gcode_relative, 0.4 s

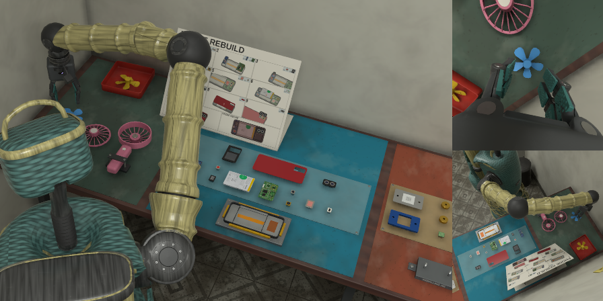R 786 5 88, 0 -1 -100, 0 100 -1, 56. Base. Camera -806 -107 1388, 69 -19 -70, -21 -98 6

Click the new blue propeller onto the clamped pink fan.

G91 G1 X-0.9 Y-0.4 Z-6.4
